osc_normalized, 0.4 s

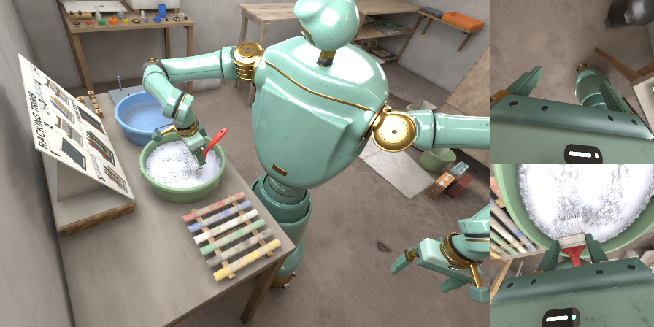R 359 -207 913, -26 10 -96, -35 -94 -1, 50. L 300 470 936, 1 0 -100, 34 -94 0, 110. Base. Camera 815 214 1520, -62 -34 -70, -60 79 15

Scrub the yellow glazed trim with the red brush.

[0.002, 0.003, 0.060, 0.000, 0.000, 0.000, 0.27, 0.000, 0.000, 0.000, 0.000, 0.000, 0.000, -1.00, 0.000, 0.000, 0.000]
